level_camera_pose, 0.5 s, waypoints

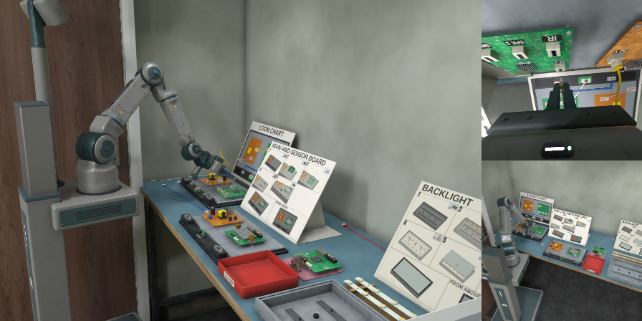R -44 526 1929, 74 58 35, -42 -1 91, 7. Base. Camera 1431, 0 23 97, 100 0 0
R489631732574558535458499591007 B500500500

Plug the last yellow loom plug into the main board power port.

R489633732574557535458500591000
